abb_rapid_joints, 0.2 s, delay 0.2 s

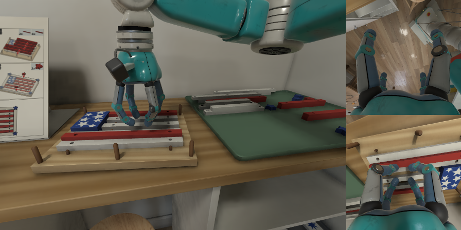R joints 64 49 -54 112 80 -100 70, 418 -186 67, 1 0 -100, 100 3 1, 33, tips 0 -23 122, 23 0 122, 0 23 123, -24 0 123. L joints 73 69 -42 130 -73 106 -11, 332 249 202, 0 0 -100, 0 -100 0, 126, tips 0 73 123, 73 0 123, 0 -73 123, -73 0 123. Torso joints 435. Base. Head -38 24. Camera 150 -57 202, 72 -56 -41, -62 -79 0
T_ROB_R: MoveAbsJ [63.8,48.6,-54.3,112.2,79.6,-100.0,69.9], vmax, fine, tool0;
T_ROB_R: g_MoveTo 32.6;
T_ROB_R: Set_thumb [0.0,-22.6,122.5];
T_ROB_R: Set_index [23.2,0.0,122.5];
T_ROB_R: Set_middle [0.0,23.4,122.7];
T_ROB_R: Set_ring [-23.6,0.0,122.6];
T_ROB_L: MoveAbsJ [72.9,68.9,-42.1,129.6,-73.0,105.8,-11.0], vmax, fine, tool0;
T_ROB_L: g_MoveTo 126.1;
T_ROB_L: Set_thumb [0.0,72.7,123.1];
T_ROB_L: Set_index [72.8,0.0,123.1];
T_ROB_L: Set_middle [0.0,-72.8,123.1];
T_ROB_L: Set_ring [-72.8,0.0,123.1];
Set_torso [434.9];
Set_base [0.0,0.0,0.0];
Set_head [-38.0,24.1];

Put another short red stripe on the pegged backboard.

T_ROB_R: MoveAbsJ [53.3,65.6,-46.8,121.1,82.5,-97.2,86.6], vmax, fine, tool0;
T_ROB_R: g_MoveTo 37.6;
T_ROB_R: Set_thumb [0.0,-24.6,123.0];
T_ROB_R: Set_index [24.8,0.0,123.1];
T_ROB_R: Set_middle [0.0,25.3,123.3];
T_ROB_R: Set_ring [-24.9,0.0,123.2];
Set_base [0.0,-0.1,0.0];
